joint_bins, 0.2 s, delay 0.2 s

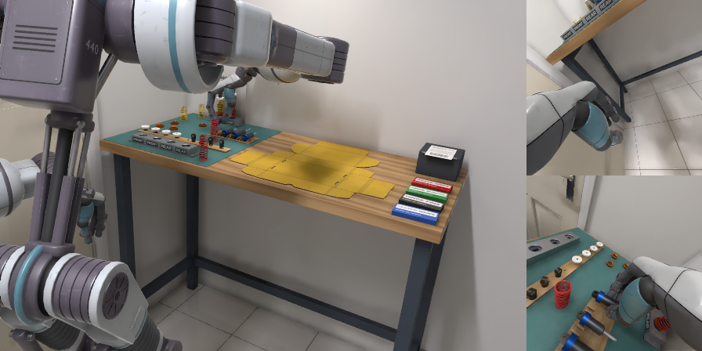R joints 101 29 -87 69 111 -60 -48, 827 -38 911, -10 1 -100, 18 98 0, 14, tips 22 39 153, 33 74 155, 10 73 154. L joints -22 25 -17 141 -16 -58 36, 274 169 688, 0 0 -100, -100 0 0, 20, tips 22 -38 153, 30 -78 154, 6 -78 154. Torso joints 473. Base. Camera -753 -479 1333, 92 16 -36, 19 -98 6

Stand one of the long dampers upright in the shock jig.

136 139 116 163 89 152 161 1 128 128 128 128 128 128 128 128 128 128 128 128 128 128 128 128 43 128 128 128 128 128 128 128 128 128 128 128 128 128
